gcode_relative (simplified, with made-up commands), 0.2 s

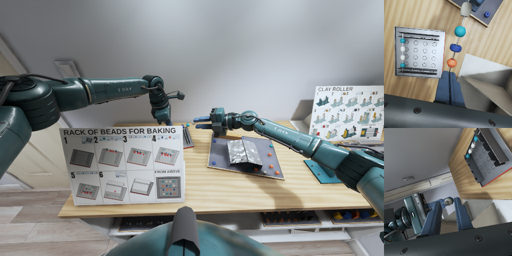R 583 -47 195, 36 88 -30, -14 -27 -95, 24. L 583 71 170, 2 -21 -98, -100 -7 0, 1. Base. Camera 114 -3 574, 76 -3 -65, -4 -100 0

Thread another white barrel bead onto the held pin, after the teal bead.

T1 G91 G1 X-8.6 Y-15.1 Z4.5 A-5.8 B0.3 C0.7 S23.8
T2 G91 G1 X0.0 Y0.0 Z0.0 A0.0 B0.0 C0.0 S0.0
